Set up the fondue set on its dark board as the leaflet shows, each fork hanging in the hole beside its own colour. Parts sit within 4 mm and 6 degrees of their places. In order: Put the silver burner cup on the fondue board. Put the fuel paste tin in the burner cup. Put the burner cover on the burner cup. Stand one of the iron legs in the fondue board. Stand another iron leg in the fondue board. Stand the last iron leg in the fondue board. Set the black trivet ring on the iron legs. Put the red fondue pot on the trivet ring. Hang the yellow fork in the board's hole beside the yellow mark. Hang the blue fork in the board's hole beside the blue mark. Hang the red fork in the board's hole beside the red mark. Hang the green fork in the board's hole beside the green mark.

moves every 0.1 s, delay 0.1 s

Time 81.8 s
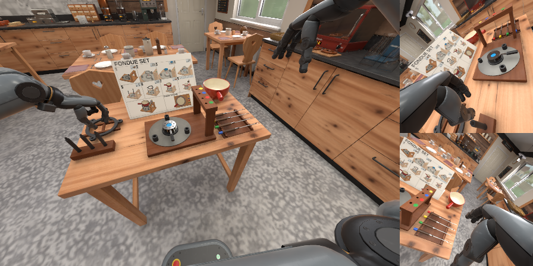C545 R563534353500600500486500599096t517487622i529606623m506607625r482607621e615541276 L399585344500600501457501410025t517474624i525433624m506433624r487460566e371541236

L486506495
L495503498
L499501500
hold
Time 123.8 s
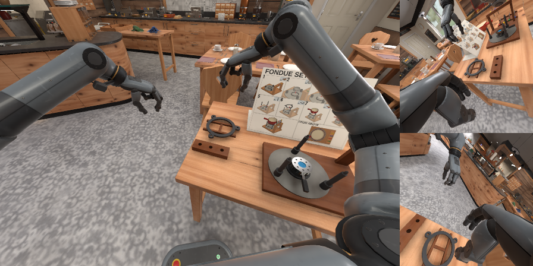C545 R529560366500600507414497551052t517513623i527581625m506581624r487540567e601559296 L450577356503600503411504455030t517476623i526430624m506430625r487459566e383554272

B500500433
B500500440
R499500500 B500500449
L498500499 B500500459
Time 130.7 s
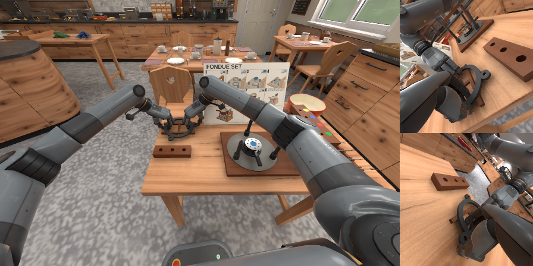C545 R490619377495599511408500462034t517520623i526574624m506568624r487540563e565570313 L454617372499599512401500490008t517465623i525440624m506441624r487459563e399571284

Rt502516497r500500497 Lr500500497
R501500500r500500497
R501498500t502517496m500491497 L500498500
R501490500t502518496i499491498r500501498 L500489500r500499498e498492501
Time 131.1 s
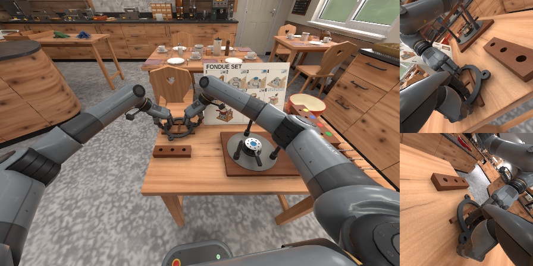C545 R490619377495599511408500462034t517520624i526573625m506567625r487540559e565570313 L454616372499599512401500490008t517465623i525440624m506440624r487459559e399571284

R500478499t502519496i499490498m500490496r500501498 L499478499
R498465493t502520495i499489498m500489496 L497466494
R496458487r500501499 L495458489r500499498
R494455484500501500500 L493454485500501500500
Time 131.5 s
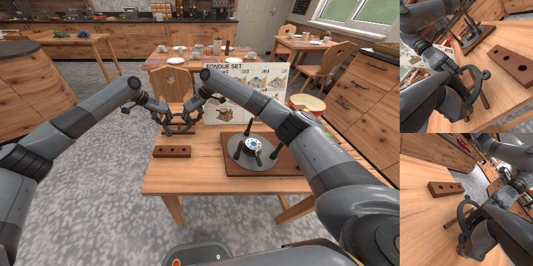C545 R489608375495599511408500462033t517521623i526573625m506567625r487541557e566567313 L453606371499599513401500490008t517465623i525441624m506440624r487458558e397567284

R492455482e508482501 L491454483
R492454481r500501499e507480501 L491453482
R492455480500501500500e507480500 L491454481
R492455479e504483500 L491454481499501500500
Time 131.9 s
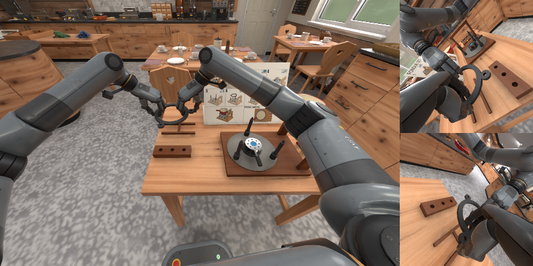C545 R486589368495599512407500463033t517521623i526573625m506567625r487542557e570559314 L450586364499599513400501491008t517465623i525441624m506440624r486458556e391560280

R492455479e500484501 L491454481
R492458480e499483501 L491456482e492479493
R493462483e498483501 L492461484e496487495
R495470487500501500500 L494469487500501500500e496487494
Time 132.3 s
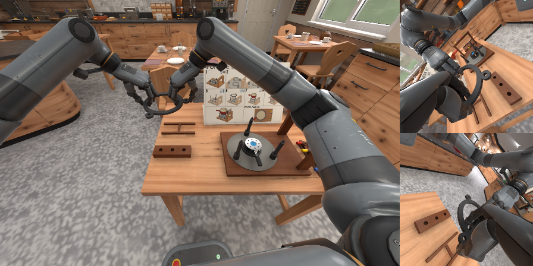C545 R482570359495599512407500464033t517521623i526573625m506567625r486543556e571552314 L446568356499599512400500492008t517465623i525441624m506440625r486458556e387552277

R497480491 L496480491
R499490495 L498488496
hold
hold
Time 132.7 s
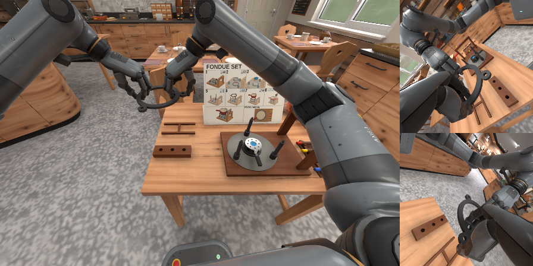C545 R481563356496599512406500465033t517521623i526573625m506567625r486543556e571548314 L445560353500599512400500493008t516465623i525441624m506440625r486458556e386548275

hold
hold
B499500493
B497500482
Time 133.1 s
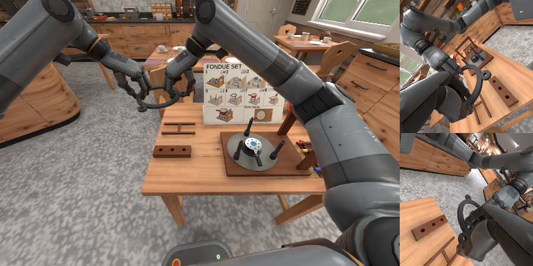C545 R481563356496599512406500465033t517521623i526573625m506567625r486543556e571548314 L445560353500599512400500493008t516465623i525441624m506440625r486458556e386548275

B496500467
R504499500 L503498499 B494500455
Lt504481493r500499500 B492500445
L502499500500500501500 B491501437
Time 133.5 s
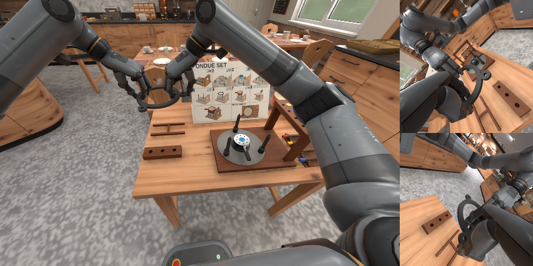C545 R481563356496599512406500465033t517521623i526573625m506567625r486543556e569548316 L445560353500599512400501493008t517465623i525441624m506440625r486458556e385548273

B491501431
R501500499 B490501426
B489501425
L501498499 B489501425
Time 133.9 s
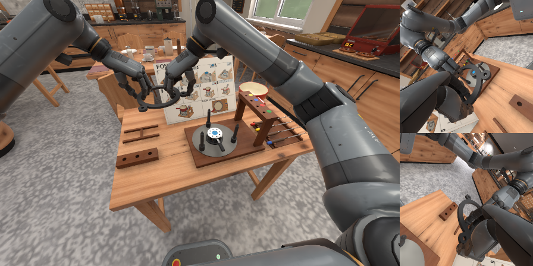C545 R481563356496599512406500465033t517521623i526573625m506567625r486543556e568548316 L445560353499599512400500493008t517465623i525441624m506440625r486457556e385548273

R501499499500500500500 B490501428
L499499499 B491501432
B492501439
B493501450
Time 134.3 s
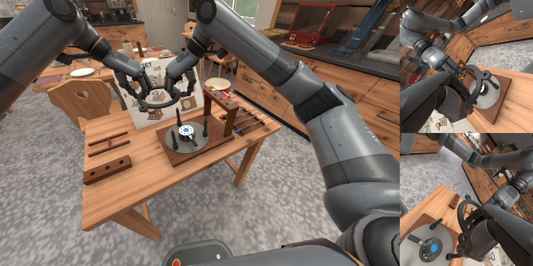C545 R481563356495599512406500465033t517521623i526573625m506567625r486543556e568548316 L445560353499599512400500493008t517465623i525441624m506440625r486457556e385548273

L498499499 B494501460
R499499498 B496500472
R498499498 B498500484
L497499499
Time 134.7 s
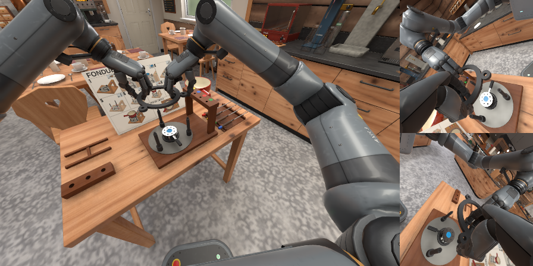C545 R481563356495599512406500465033t517521623i526573625m506567625r486543556e570548315 L445560353499599512400500493008t517465623i525441624m506440625r486457556e386548275

R498499500
hold
hold
Rt500519495m500490496
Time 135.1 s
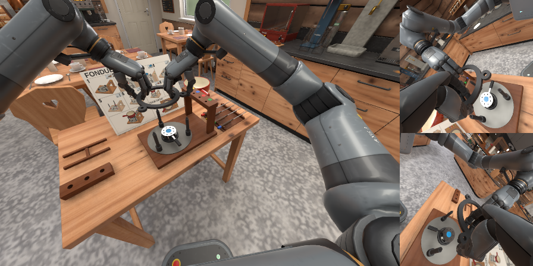C545 R481563356496599512406500465033t517521623i526573625m506567625r486543556e571548314 L445560353499599512400500493008t517465623i525441624m506440625r486457556e387548275

hold
hold
R500508500 L500508500
R501518501 L501518501
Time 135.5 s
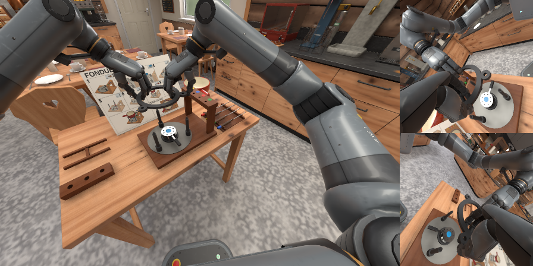C545 R481563356496599512406500465033t516521623i526573625m506567624r486543556e571548314 L445560353499599512400500493008t517465623i525441624m506440624r486457556e386548275

R503526502 L502526502
R503530502 L503531502
R503532502 L503532502
R502530502 L502529502
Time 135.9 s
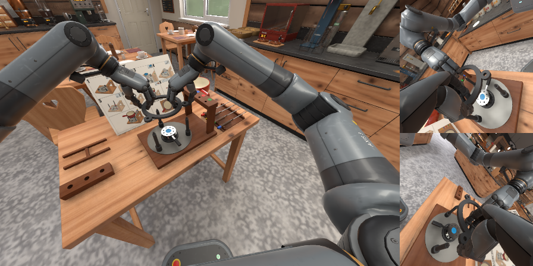C545 R481575357496599512406500465033t516520623i526573625m506567624r486543556e573553313 L446573354499599512400500493008t517465623i525441624m506441624r486457556e385553274

R502524501 L502523501
R502516500 L501516500
R501507499t502520496 L501507499
hold
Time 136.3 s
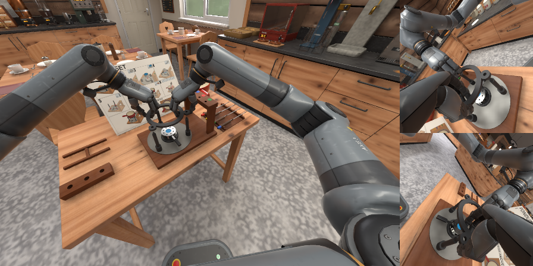C545 R482585358496599511406500465033t516520623i526573625m506567624r486543556e574559312 L447583354499599512400500493008t517465623i525441624m506441624r486457556e385558273

R500499499
hold
L500499500
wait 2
R500501498500501500500 L499501499500501499500
R499503497500501499500 L498504499
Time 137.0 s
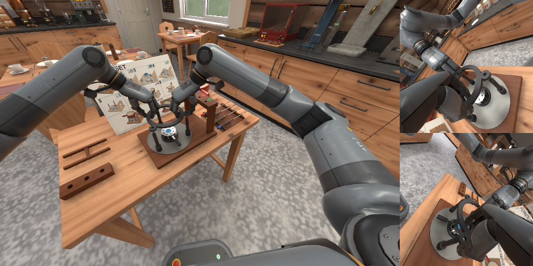C545 R482585358496599512406500465033t516520623i526573625m506567624r486543556e574559313 L447583354499599512400500493008t517465623i525441624m506441624r486457556e385558273

R499505498 L499505499
R500505499e501498500 L500505499e499499499
R500506499 L500506499i499511496m500510496e499499499
R500506499 L500507499e499500499
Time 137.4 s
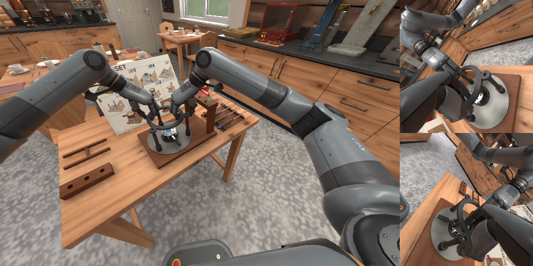C545 R482588357497599511406501466033t516520623i526573625m506567624r486543556e575559312 L446585354500599512400501494008t517465623i525441624m506441624r486457556e385559273

R500507499 L500507499e500502500
R500506500 L500506500
R501503500 L500504500
R501501499
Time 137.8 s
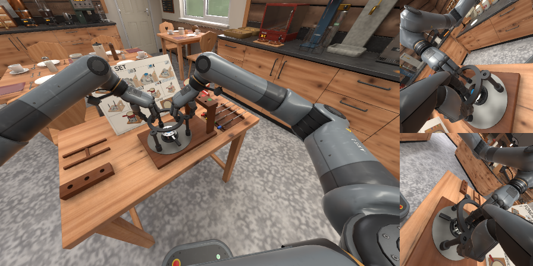C545 R482591357497599512406501466033t516520623i526573625m506567624r486543556e575560312 L446589354500599512400501494008t517465623i525441624m506441625r486457556e384560272

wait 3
Rt503520495i499489497m500491497
Rt502515497i499492498m500493498 Lt502486495i499508497m500507497
Rt501505499i500497499m500498499 Lt501495499i500503499m500503499
Rt500499500i500501500m500501500 Lt500501500i500499500m500499500
Rt499499500i500501500m500501500 Lt500501500i500499500m500499500
Rt499498500i500501500m500502500 Lt500502500i500498500m500498500
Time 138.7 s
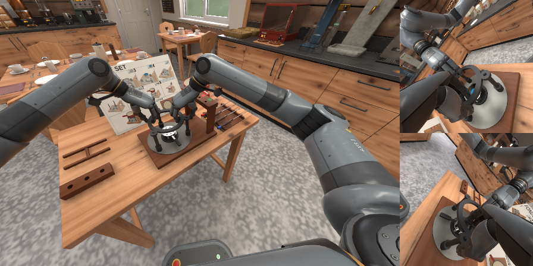C545 R482591357497599512406501466036t517519624i526574625m506569625r486543556e575561312 L446589354500599512400501494011t517467623i525439625m506439625r486457556e384560272

R500500500t500498500i500502500m500502500 L500500499t500502500i500498500m500498500
Rt500495500i500505500m500507500r500499502 Lt500505500i501494500m500494500r500501502
Ri501507500m500509500r500499505 Lt500506500i501494500m500493499r500501505
Rt500497500i500504500r500497506 Lm500495499r500501505
Ri500501500r500498506 Lr500501505
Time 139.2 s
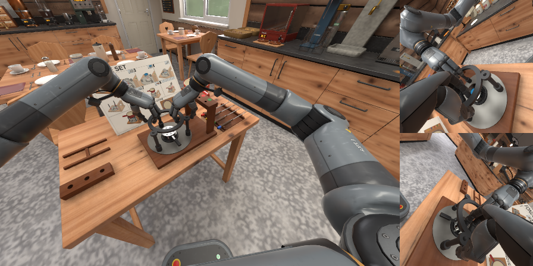C545 R482591358497599512406501466046t516515624i526579625m506575625r487542558e575561312 L446589354500599512400501494021t517471623i525434625m506434625r487458558e384560272

Ri500498500r500499505 Lr500501505
Rr500500504 Lt500501500r500501504
Lr500501504
Rt501501500
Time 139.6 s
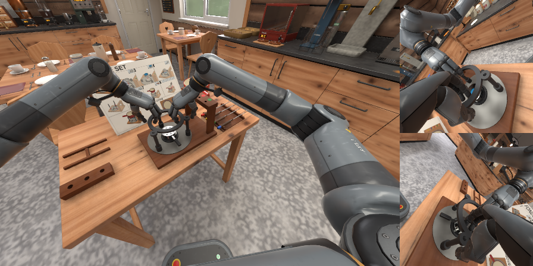C545 R482591357497599512406501466049t516514624i527580625m506579625r487540565e575561312 L446589354500599512400501494025t517474623i525432625m506432624r487459564e384560272

Rr500500501
R500498499 L500498500
R500488499 L500488500
R500478500 L500479500
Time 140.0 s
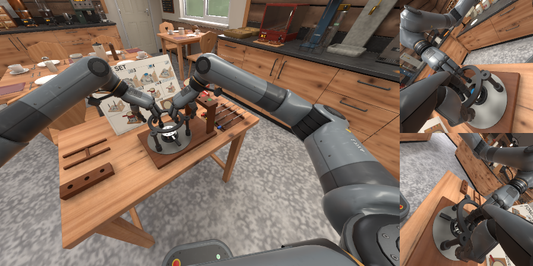C545 R482591357497599511406501466048t517514624i526579625m506579625r487540566e575561312 L446588354500599512400501494026t517474623i525432625m506432624r487460567e384560272

R500476500 L500476500
R500480499 L500480500
R500489500 L500488500
R500496500
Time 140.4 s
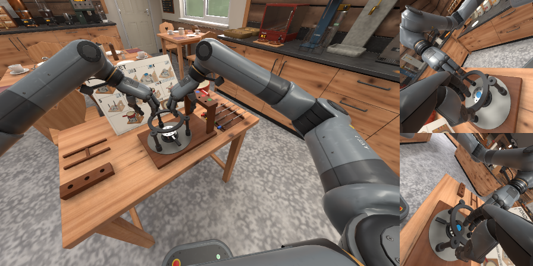C545 R482581357497599512406501466048t517514624i526579625m506579625r487540567e574557313 L446579354500599512400501494026t517474623i525432625m506432624r487460567e385557274

R500499500
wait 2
Rt500497501i500504501m500502500r500500501
Rt500489501i501512501m500509501r500499513
Rt500480500i502521500m500519501r500511538
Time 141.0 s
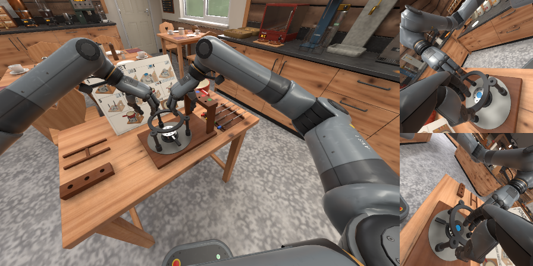C545 R482581357497599512406501466049t517514624i527580625m506579625r487540567e574556313 L446579354500599512400501494026t517474623i525432625m506432624r487460567e385556274

Rt500477498i502521498m500524500r497546553
Rt500482497i501513498m500520499r495564541
Ri501507498r495557518
Rr498526501
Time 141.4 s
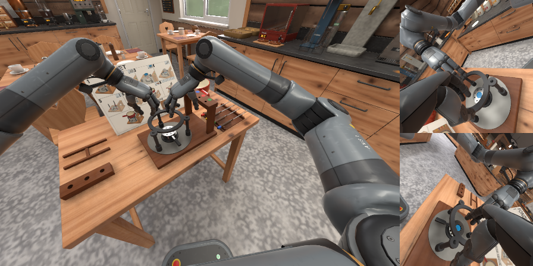C545 R482581357497599512406501466096t517491623i529603624m506603625r485575621e574556313 L446579354500599512400501494026t517474623i525432625m506432624r487460567e385556274

Rr499511498
hold
hold
hold
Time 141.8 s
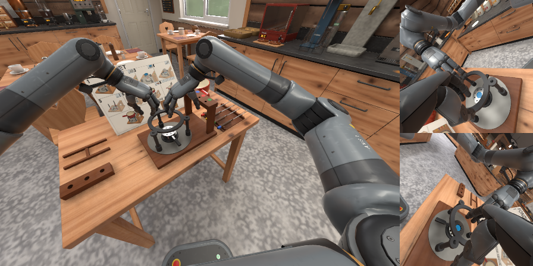C545 R482581357497599512406501466096t517487622i529606623m506607625r482605621e574556313 L446579354500599512400501494026t517474623i525432625m506432624r487460567e385556274

Rr500501500
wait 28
R500498500t500503501i500499501m500499500r500499500 L501499500
R500488500t500513502i499490501m500494500r501494500 L503493503500497498500
R501475501500501501500t500518502i498484501m500488500r501488500 L506486505500492496500
R504463507499503502500t500516501i499489501m500488500r501489500 L509478507501488494500
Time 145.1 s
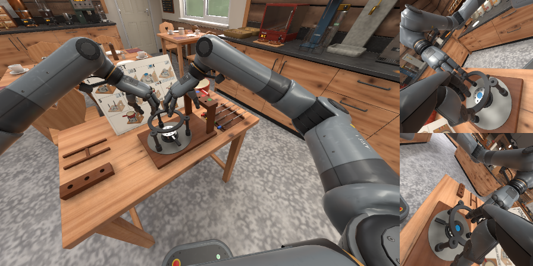C545 R482579357497599512406501466096t517490623i529604624m506606625r482605621e573556313 L447578355501599512400502492026t517474623i525432625m506432624r487460567e385556274

R507458513499506504500t500511500i499491500m500488500r501489500 L511473509501485493500
R511467522499510507500t500511500i499490500m500488500r501488500e504488498 L512471511501484492500e499491500
R515483528499512509500t500512500i499490500m500488500r501488500e509495497 L513471512501483492500e499490500
R513494524500510508500t500506500i499490500m500488500r501489500 L513471511501483492500e500490501
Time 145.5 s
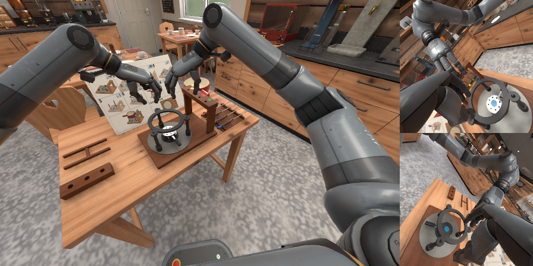C545 R485563364491599511403494475064t517508624i527588625m506590625r483591621e573549314 L452566359509599514405512471026t517474623i525432625m506432624r487460567e385553274

R509499517500507505500t500503500i500496500m500490500r501490500 L514471511501484492500
R504500508500504502500t500502500i500495500m500495500r500495500 L513472510501484492500
Ri500497500m500496500r500496500 L512471510502483492500
Rt500499500i500499500m500499500 L512472510502484492500
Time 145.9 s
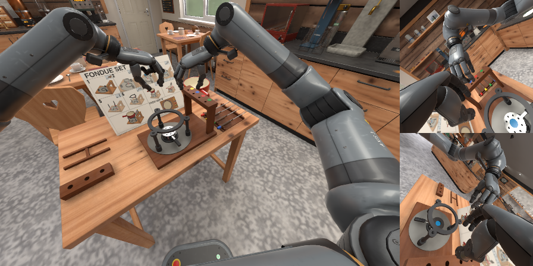C545 R488562371484598512402486486047t517515624i526579625m506578625r485578621e575550313 L457554364516597518417524449026t517474623i525432625m506432624r487460567e386549275

Rt500505499i500496499m500497499 L512474509501485492500
Rt500501500i500499500m500499500 L510480507501488494500
Rt500505500i500496500m500498500 L506487505501493496500
Rt500499500i500501500m500501500 L503493502500496498500
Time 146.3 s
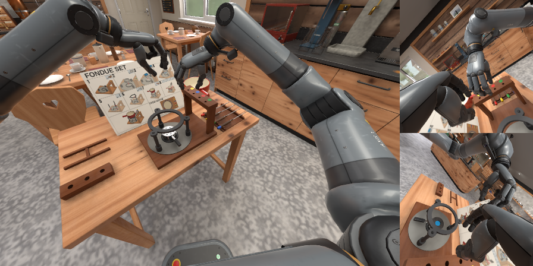C545 R488562371484598512402486486041t517518623i526575625m506575624r485577621e576550313 L463543368522594524434533433026t517474623i525432625m506432624r487460567e387546276

hold
hold
hold
B501500500
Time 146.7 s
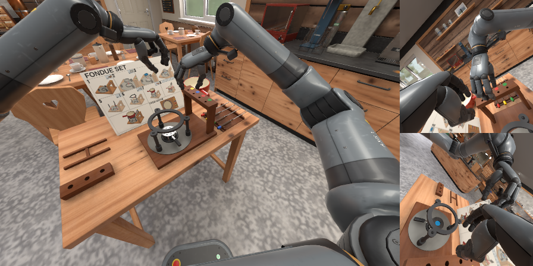C545 R488562371484598512402486486042t517517623i526576625m506576624r485577621e576550313 L464541368523594525437534430026t517474623i525432625m506432624r487460567e388545277

B508500499
B520500498
B534500496
B545500495
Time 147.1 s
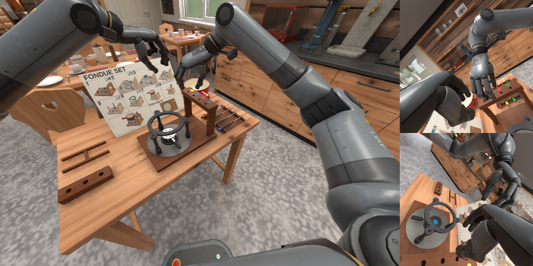C545 R488561372484598513402486486042t517517623i526576625m506576624r485577621e576550312 L464540369523594526437535431026t517474623i525432625m506432624r487460567e388545276

B551500494
B553500494
B552500493
B546500494
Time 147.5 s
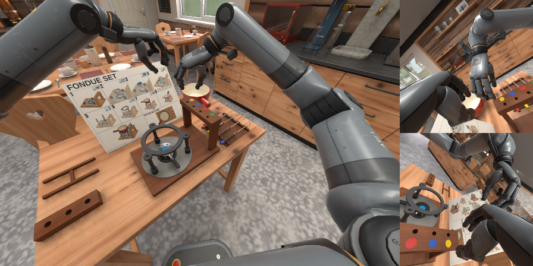C545 R488562371484598512402486486042t517517623i526576625m506576624r485577621e576550309 L464541368523594525437534430026t517474623i525432625m506432624r487460567e388545273

B535500495
L500499498 B522500497
hold
hold
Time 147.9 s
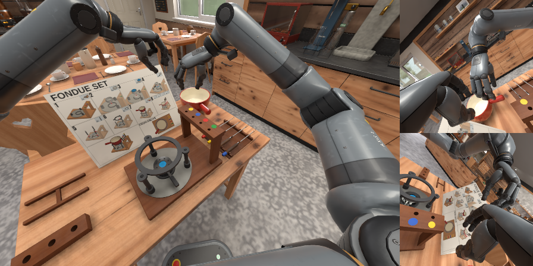C546 R488563371484598511402486486042t517517623i526576625m506576624r485577621e576550311 L463542368523594524437534430026t517474623i525432625m506432624r487460567e388545275

L501497495501500500500
L500499499
hold
R500502502
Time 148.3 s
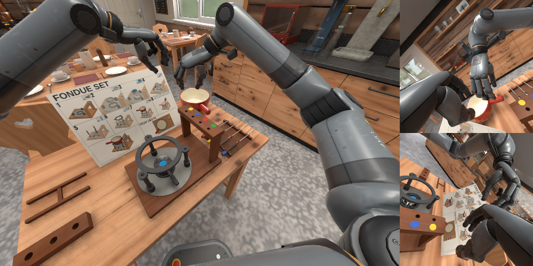C545 R488562371484598512402486486042t517517623i526576625m506576624r485577621e576550313 L463541369523594525437534430026t517474623i525432625m506432624r487460567e388545277

hold
hold
hold
hold
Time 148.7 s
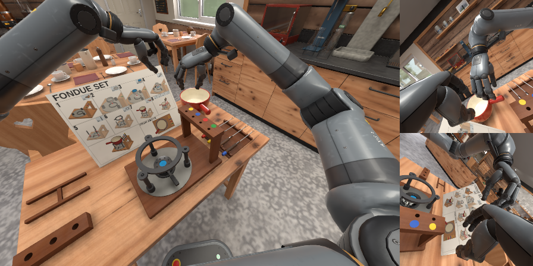C545 R488562371484598512402486486042t517517623i526576625m506576624r485577621e576550313 L463541369523594525437534430026t517474623i525432625m506432624r487460567e388545277

R503506508500503502500
R508512515500507505500
R512518522499510508500
R515523528499512509500
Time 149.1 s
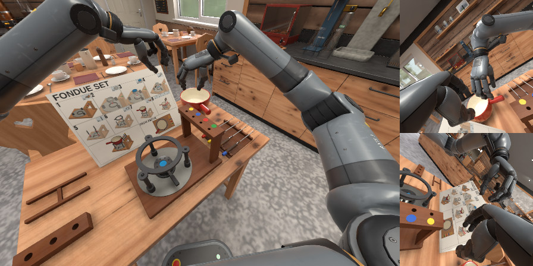C545 R490565376480597513402481493042t517517623i526576625m506576624r485577621e577552312 L463541369523594525437534430026t517474623i525432625m506432624r487460567e388545277

R516525532499513510500
R515526532499514510500
R515526532499515510500
R516526532500515511500
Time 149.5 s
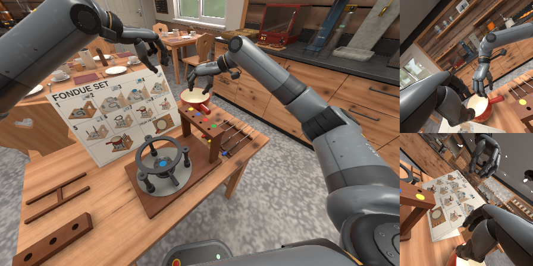C545 R497576390469594516407467513042t517517623i526576625m506576624r485577621e581561310 L463541369523594525437534430026t517474623i525432625m506432624r487460567e388545277

R516526532500514511500e503516495
R516526531499514510500
R515525530499514510500
R513523528500513509500
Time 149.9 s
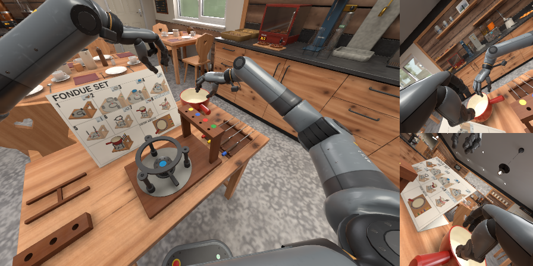C545 R503588404458588523418453533042t517517623i526576625m506576624r485577621e581568308 L463541369523594525437534430026t517474623i525432625m506432624r487460567e387545277

R510517521500509507500
R507512514500506505500
R503505507
R500501501500501500500
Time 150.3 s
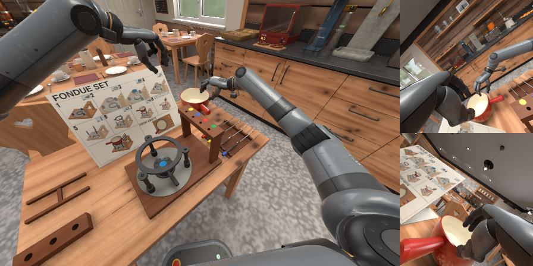C545 R507595412453584528428446543042t517517623i526576625m506576624r485577621e579573308 L463541369523594525437534430026t517474623i525432625m506432624r487460567e387545277

hold
hold
hold
R501510501
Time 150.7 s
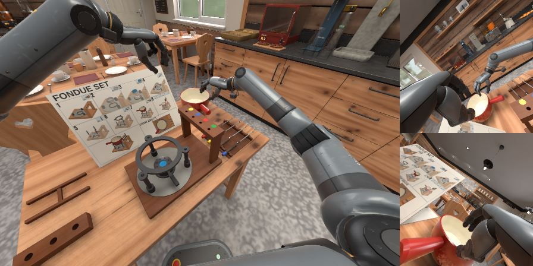C545 R507595412453584528428446543042t517517623i526576625m506576624r485577621e579574308 L463541369523594525437534430026t517474623i525432625m506432624r487460567e387545277

R502521502
R501527501500501500500
R500526501
R500524500
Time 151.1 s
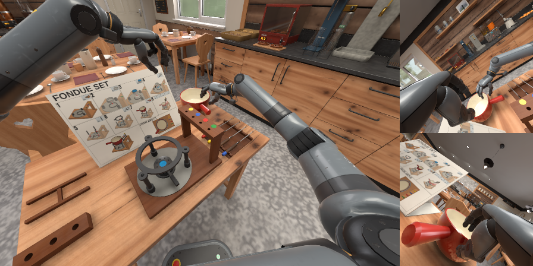C545 R508604413454584528428446544042t517517623i526576625m506576624r485577621e577577307 L463541369523594525437534430026t517474623i525432625m506432624r487460567e387545277

R500520500
R500511500
R500503499
hold
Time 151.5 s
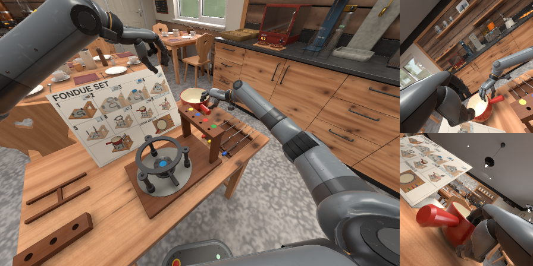C545 R508611413454584528428446544042t517517623i526576625m506576624r485577621e575580307 L463541369523594525437534430026t517474623i525432625m506432624r487460567e388545277

Rt500503500i500498500m500498500r500497500
Rt500505500i500495500m500495500r500495500
Rr500495500
R500500500t500504500i500496500m500495500r500495500
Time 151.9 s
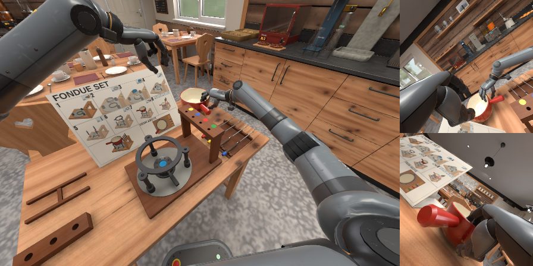C545 R508611413454584528428446544037t517520623i526573625m506573624r485573621e575580307 L463541369523594525437534430026t517474623i525432625m506432624r487460567e388545277

Rt500504500i500496500m500495500r500495500
Ri500496500r500494500
Rt500504500i500496500m500495500r501494500
Rt500504500i500496500m500495500r500494500
